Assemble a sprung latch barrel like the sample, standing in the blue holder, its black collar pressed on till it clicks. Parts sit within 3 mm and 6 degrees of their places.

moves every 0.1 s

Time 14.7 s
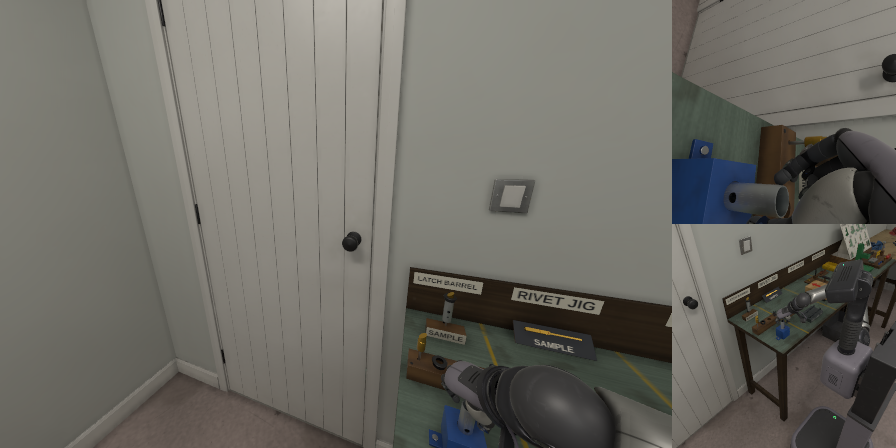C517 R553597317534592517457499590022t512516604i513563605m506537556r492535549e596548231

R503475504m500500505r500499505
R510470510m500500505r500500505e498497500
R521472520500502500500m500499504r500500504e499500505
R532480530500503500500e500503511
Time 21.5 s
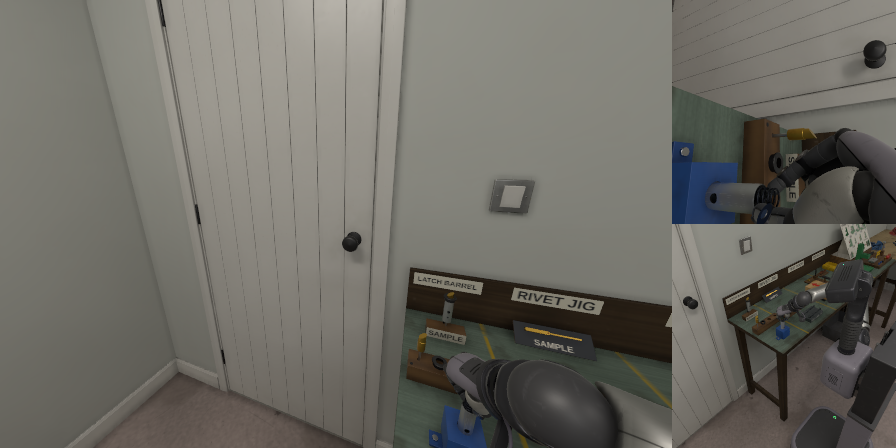C517 R553593317536592518465495594005t514526604i514550605m506538553r492536546e594545230

R499500500t500503499i500497499
Rt500499500i500501500
Rt500498500i500502500
R499498500t500497500i500503500
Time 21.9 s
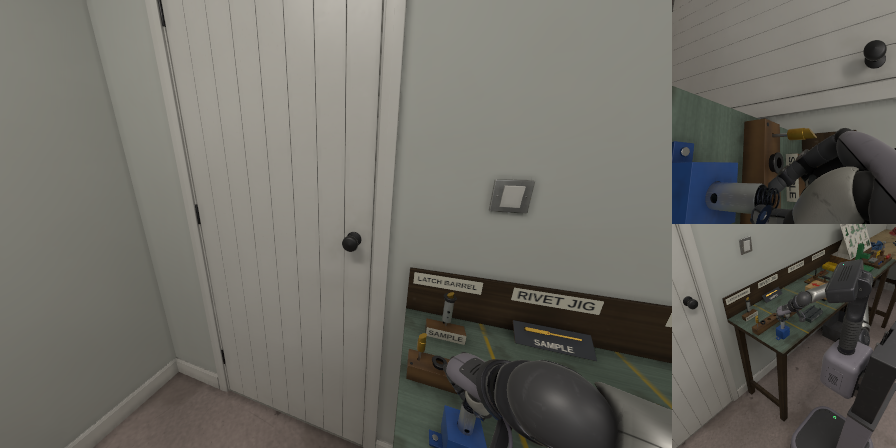C517 R553593317536592518465495594007t513525604i514551605m506538553r492536546e594545230

R499494501t500496500i500504500
R498486503t500489500i500512500m500499504r500499504
R497480508500502500500i499511500m500500505r500498506
R495481526499504499500t499493500i499509500m500500505r500498507e485488521
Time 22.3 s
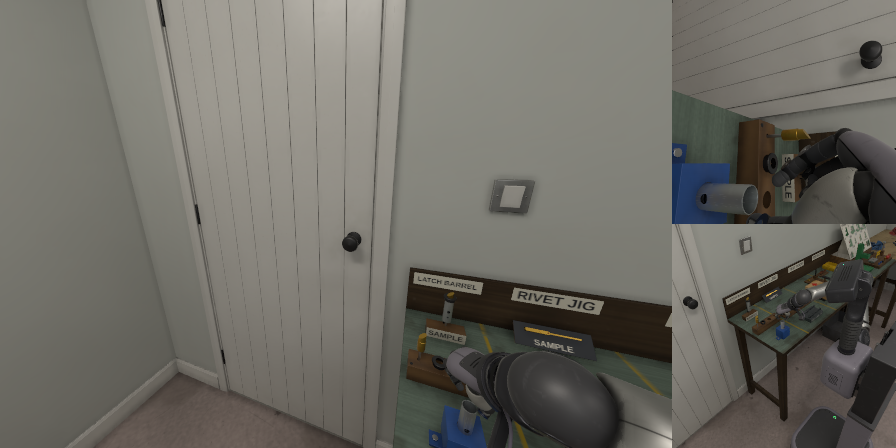C517 R553591317535592518466495594017t513519604i514559606m506538554r492535548e593544230

R492486545498506499500m499500505e475485540
R489493561498508499500r500500503e467487554
R487496569498509500500m500499504r500500502
R487498570498510500500
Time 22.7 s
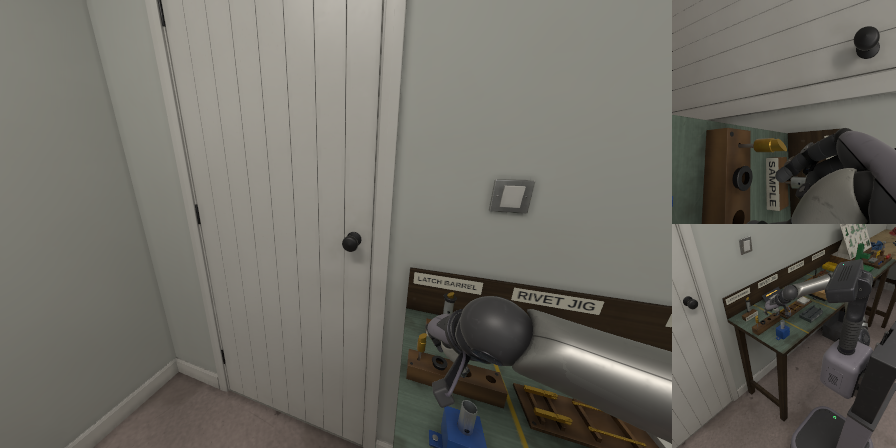C517 R551587334538592513473498596025t512514604i513565606m505537561r492534555e584540245

R488499566498509500500m500499502
R490505551499507500500
R493510535
R496509518500502499500
